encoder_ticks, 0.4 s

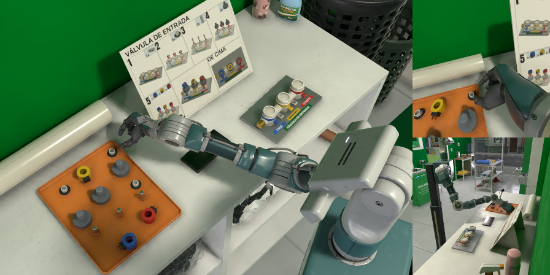R joints 25 26 -13 84 10 -52 81, 704 -265 974, 56 43 -71, 61 -79 0, 18, tips 15 24 124, 15 70 125, 6 44 74, -10 40 66, -21 39 60. Torso joints 812. Base. Camera 147 392 2127, 23 -54 -81, -91 -41 1
2334,2341,1905,3009,2163,1456,2975,18,15,24,124,15,70,125,6,44,74,-10,40,66,-21,39,60,812,0,0,2048

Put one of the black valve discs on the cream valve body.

2357,2314,1883,2941,2136,1499,2986,17,15,24,124,15,69,126,6,43,74,-10,40,65,-21,39,60,811,0,0,2048
